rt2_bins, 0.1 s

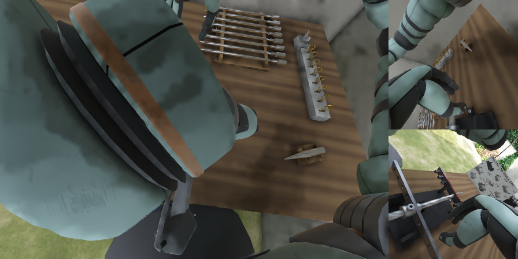R 498 -96 169, 0 -1 -100, -3 100 -1, 26, tips 12 20 104, 18 58 105, 4 59 105. L 324 -104 123, 26 1 -97, -9 100 -2, 26, tips 12 -21 104, 18 -59 105, 3 -59 105. Base. Camera 244 -21 359, 36 -17 -91, -24 -97 9

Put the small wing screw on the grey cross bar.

0 131 118 126 128 128 108 171 128 128 128 128 128 128 128 128 128 128 128 128 128 128 128 173 128 128 128 128 128 128 128 128 128 128 128 128
